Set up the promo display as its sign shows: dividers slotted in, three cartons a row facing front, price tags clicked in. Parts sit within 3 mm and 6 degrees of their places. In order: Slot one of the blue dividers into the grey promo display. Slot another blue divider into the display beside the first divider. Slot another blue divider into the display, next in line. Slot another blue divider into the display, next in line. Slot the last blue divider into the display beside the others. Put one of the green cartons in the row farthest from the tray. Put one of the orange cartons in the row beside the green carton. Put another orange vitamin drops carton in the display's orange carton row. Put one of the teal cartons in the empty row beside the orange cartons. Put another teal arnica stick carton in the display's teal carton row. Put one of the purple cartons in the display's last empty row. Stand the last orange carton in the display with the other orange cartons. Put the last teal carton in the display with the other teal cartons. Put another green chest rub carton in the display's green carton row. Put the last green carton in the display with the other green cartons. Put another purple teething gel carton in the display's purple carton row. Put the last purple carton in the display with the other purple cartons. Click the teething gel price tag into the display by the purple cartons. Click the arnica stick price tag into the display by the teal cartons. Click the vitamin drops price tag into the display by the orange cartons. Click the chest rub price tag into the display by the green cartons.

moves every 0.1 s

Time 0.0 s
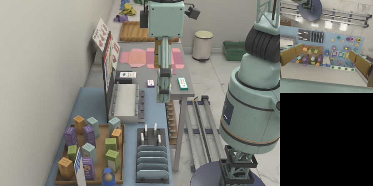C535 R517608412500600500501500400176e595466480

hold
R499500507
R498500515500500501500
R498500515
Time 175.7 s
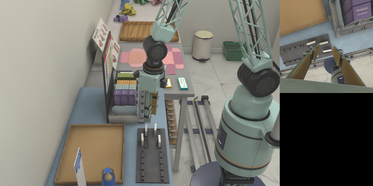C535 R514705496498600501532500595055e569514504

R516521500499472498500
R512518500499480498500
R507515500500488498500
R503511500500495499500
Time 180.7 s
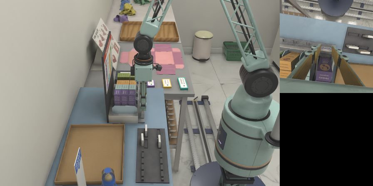C535 R504711526500600500501500400047e556520521

R500517500
R500516500
R500514500
R500511500
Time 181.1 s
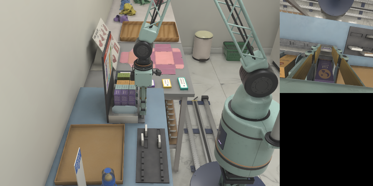C535 R504717526500600500501500400047e550524522

R500506500
hold
R499502500
R500499500
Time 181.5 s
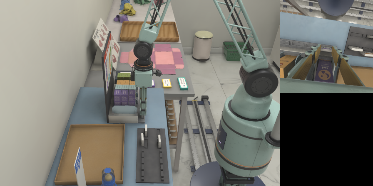C535 R504718526500600500501500400047e549524522

hold
hold
R500498500500500500510
R500498500500500500506
hold
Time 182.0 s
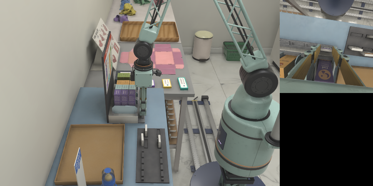C535 R504717526500600500501500400057e550524522

R500500500
hold
hold
R500498500
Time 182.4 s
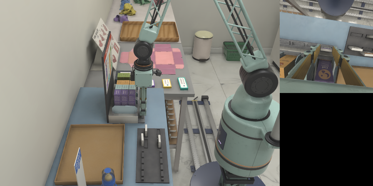C535 R504717526500600500501500400053e550524522

R500490500
R500480499
R503472492
R507471482500500500503
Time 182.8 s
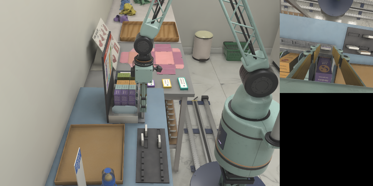C535 R505710525500600500501500400053e557520521

R514478464
R519489449
R522501440
R523506439
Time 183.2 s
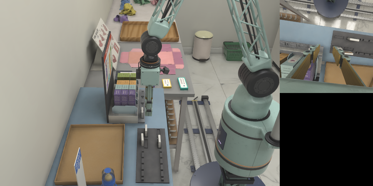C535 R512704506499600501501501400056e567515509

R524510440
R523511442
R520513450
R516513460
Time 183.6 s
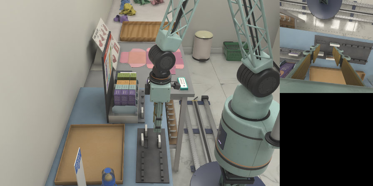C535 R521708482499600503501503400056e568516494

R511512475
R506511487
R502507495
hold
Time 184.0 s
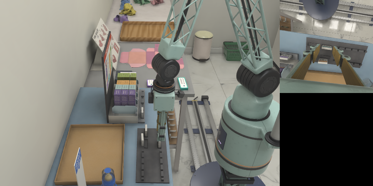C535 R524713475500600501501501400056e565518489

R500500500
hold
hold
R500500500500500500500
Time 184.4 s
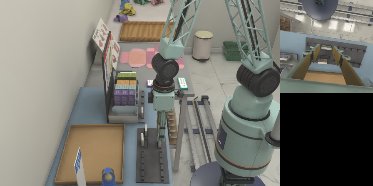C535 R525713475500600500501500400056e565518490

R500504500
R500511500500501500500
R500515499
R500514499500501500500
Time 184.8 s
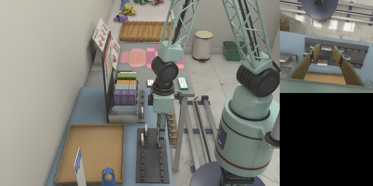C535 R524716475500600500500500400056e561520488

R500510500500501500483
hold
R501501500
R501500500
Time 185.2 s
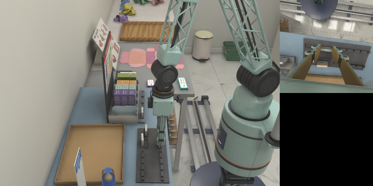C535 R524719475500600500499500400047e558522487

hold
hold
R500496500
R500488500
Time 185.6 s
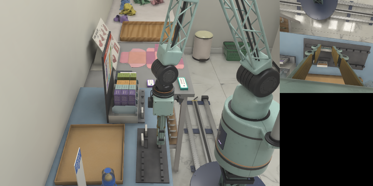C535 R525718475500600500499500400047e559521487

R500477501
R499466502
R496463512
R492468529
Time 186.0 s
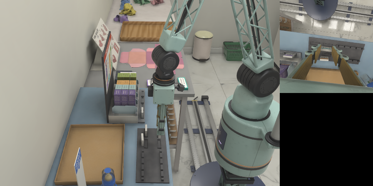C535 R523704479499600500499500400047e572514493

R487478545
R484487555
R482493559502500500500
R483497561
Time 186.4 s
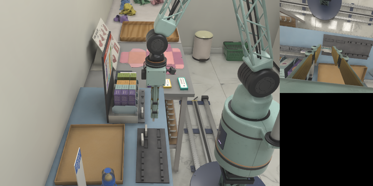C535 R516699501501600497500497400047e575512507

R483499562504499501500
R482502563
R483505562
R483510560
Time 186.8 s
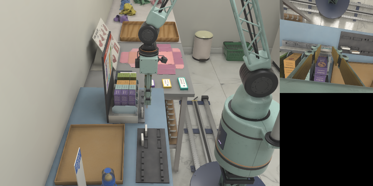C535 R509699526500600497501497400047e570513520

R485515555
R488520542
R493523528
R496520514
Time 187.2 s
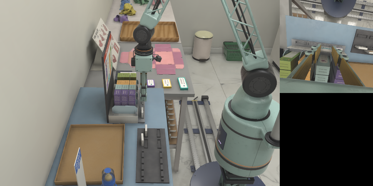C535 R504708542500600498500498400047e560519530

R499513505
R500506501
hold
hold
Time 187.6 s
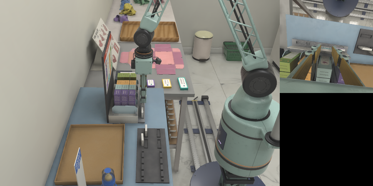C535 R504710543500600500500500400047e557520531

R500507500
R500513500
R500517500
R500516500
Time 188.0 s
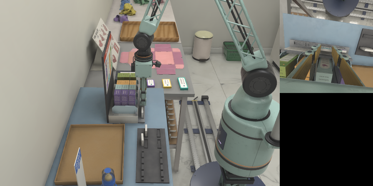C535 R504715543500600500500500400047e553523532

R500515500
R500511500
R500506500
R500502500
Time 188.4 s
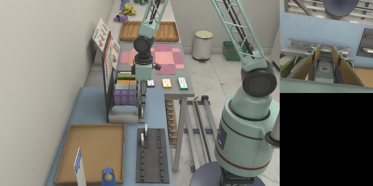C535 R504719543500600499500499400047e549525533

R500499500
R500496500
R500495500
hold
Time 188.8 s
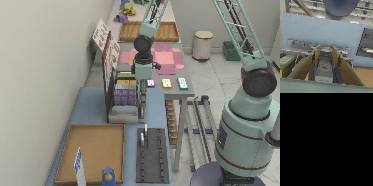C535 R504717543500600500500500400047e550525532

hold
hold
R500503500
R500507500
R500508500
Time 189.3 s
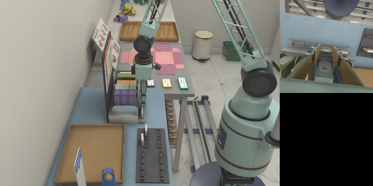C535 R504718543500600500500500400047e549525533

R500507500500500500490
hold
R500507500
hold
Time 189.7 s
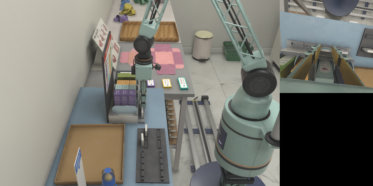C535 R504719543500600499501499400047e549525533

hold
hold
hold
R500509499
R500511499
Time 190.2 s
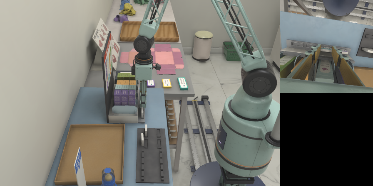C535 R504719543499600499501499400047e549525533

R500512500
hold
hold
R500506500
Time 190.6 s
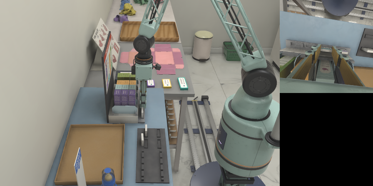C535 R504719543500600497501497400047e549526534

R500502500503500499510
R500501499503500500506
hold
hold
